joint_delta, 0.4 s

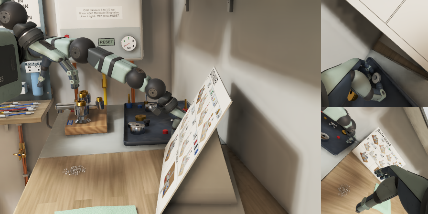R joints 158 51 61 137 73 -9 -7, 402 -211 248, 0 0 -100, 100 0 0, 81, tips 13 -10 103, 18 89 104, 3 90 105, -11 90 102. L joints 96 -18 -2 36 12 -25 17, 717 61 3, 1 0 -100, -99 -12 -1, 20, tips 13 -17 91, 14 -62 91, 5 -37 62, -8 -34 55. Torso joints 767. Base. Camera 804 -1101 433, -14 96 -26, 99 14 -2

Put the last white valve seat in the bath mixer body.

L500500500500500500500491t501495500i501508500m500500499r500500500 B500500500
